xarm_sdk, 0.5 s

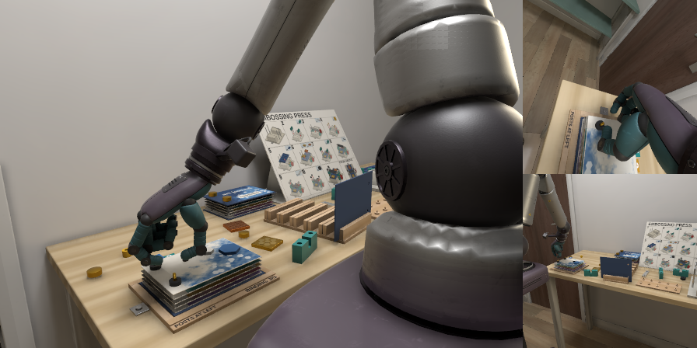R 394 84 71, 0 0 -100, 40 92 0, 13, tips 18 27 107, 17 66 108, 7 43 74, -10 40 66, -21 39 60. Base. Camera -23 296 298, 71 -67 -21, -69 -72 -3
arm.set_servo_cartesian([394.1, 83.7, 70.7, 179.8, 0.1, 156.7])
arm.set_gripper_position(112)
arm.move_thumb(17.9, 27.1, 106.7)
arm.move_index(17.3, 66.3, 107.9)
arm.move_middle(6.6, 43.2, 73.8)
arm.move_ring(-9.5, 39.8, 66.1)
arm.move_little(-21.1, 39.2, 59.6)
base.move(0.0, 0.0, 0.0)

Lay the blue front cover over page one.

arm.set_servo_cartesian([393.6, 83.6, 87.8, 179.9, 0.0, 156.8])
arm.set_gripper_position(114)
arm.move_thumb(17.9, 26.6, 106.8)
arm.move_index(17.3, 67.3, 109.9)
arm.move_middle(6.6, 43.2, 74.8)
arm.move_little(-20.8, 39.1, 59.7)
base.move(-0.1, -0.2, 0.0)
